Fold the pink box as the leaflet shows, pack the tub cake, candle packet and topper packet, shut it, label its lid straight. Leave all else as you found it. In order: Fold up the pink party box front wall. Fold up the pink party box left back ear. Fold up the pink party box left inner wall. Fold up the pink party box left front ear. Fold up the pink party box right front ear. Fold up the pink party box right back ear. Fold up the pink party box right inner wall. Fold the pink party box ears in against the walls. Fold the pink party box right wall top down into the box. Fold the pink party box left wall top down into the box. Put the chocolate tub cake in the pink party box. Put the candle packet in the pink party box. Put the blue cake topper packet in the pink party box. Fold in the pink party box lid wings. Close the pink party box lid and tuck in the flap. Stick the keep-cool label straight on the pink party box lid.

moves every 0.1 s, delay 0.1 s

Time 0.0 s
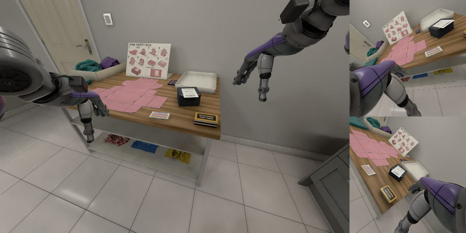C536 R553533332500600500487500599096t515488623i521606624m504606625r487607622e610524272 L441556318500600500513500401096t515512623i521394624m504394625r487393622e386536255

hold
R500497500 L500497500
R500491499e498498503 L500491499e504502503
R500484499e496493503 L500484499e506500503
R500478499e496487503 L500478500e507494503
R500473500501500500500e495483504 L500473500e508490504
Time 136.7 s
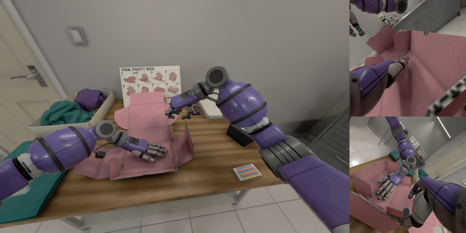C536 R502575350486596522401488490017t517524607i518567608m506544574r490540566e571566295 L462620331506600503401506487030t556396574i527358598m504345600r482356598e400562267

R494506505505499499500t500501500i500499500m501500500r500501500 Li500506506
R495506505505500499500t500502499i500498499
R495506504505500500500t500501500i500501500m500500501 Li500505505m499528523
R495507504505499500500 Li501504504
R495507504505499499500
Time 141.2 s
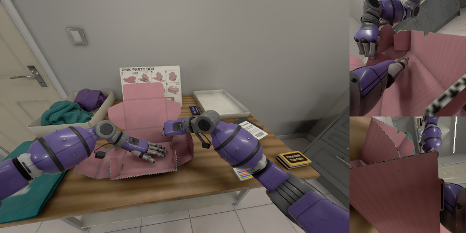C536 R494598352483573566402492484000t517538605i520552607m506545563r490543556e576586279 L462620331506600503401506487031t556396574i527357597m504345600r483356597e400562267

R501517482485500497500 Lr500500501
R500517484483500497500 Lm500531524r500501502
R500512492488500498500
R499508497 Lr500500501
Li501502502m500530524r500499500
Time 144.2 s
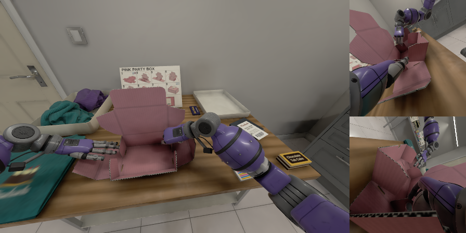C536 R494603342486586550401492486000t516538605i520552607m507545563r490543555e576585278 L418608321513599505408514462026t556396574i526362604m503348603r482354597e380552241

L487483500503501495500
L491480500505504492500
L509482499507507490500
L524485499508510491500i501497496
L530489498508512493500
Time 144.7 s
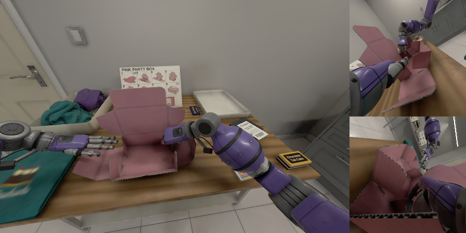C536 R494603342486586550401492486000t516538605i520552607m507545563r490543555e576585278 L418600320524596511409527469028t556396574i526360601m505347602r482354597e379550239

L532492497509513493500
Rt505514494i503485488 L531496495509512493500
L528510489511508493500
L522525483513504494500e497509482
L512521487509501496500
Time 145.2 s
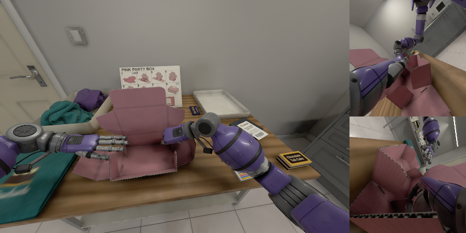C536 R494603342486586550401492486000t516538605i520552607m507545563r490543555e576585278 L435598318540589521409542494028t556396574i527360601m505347602r482354597e380555239

L504507496
L501501500
hold
L500501501
L501506504498500500500
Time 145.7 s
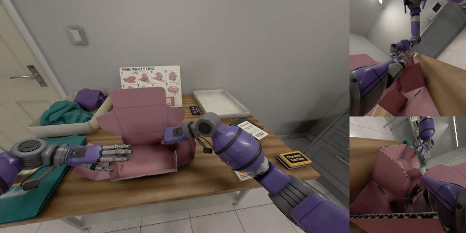C536 R494603342486586550401492486000t516538605i520552607m507545563r490543555e576585278 L439603314543586528411545498028t556396574i527360601m505347602r482354597e379556235

L501511508495499500500
L500511513489499499500
L499509516483499498500t499500500
L498510516481500497500t499500501
L498512514482500497500
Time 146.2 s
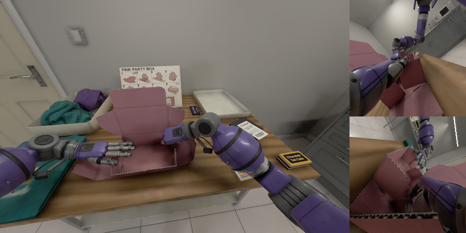C536 R494603342486586550401492486000t516538605i520552607m507545563r490543555e576585278 L438608320546588508413547487028t555396573i527359601m505347602r482354597e385561247

Rt506514494 L498512510484500498500i500501500
L499511507487500499500i500497496
L500511503491500500500t500501502
L500511500495500500500r500501501
L499513499496499501500
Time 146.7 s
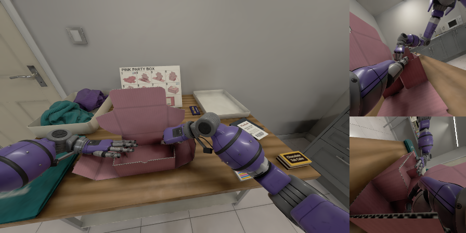C536 R494603342486586550401492486000t517538606i520552607m507545563r490543555e576585278 L438611323549587490414546478028t555396574i526360601m505347602r484352594e391563256

L499515498495499501500r497503503
L499515498i500501500
Li500497496
Lt500501502r495504505
Lr494505505
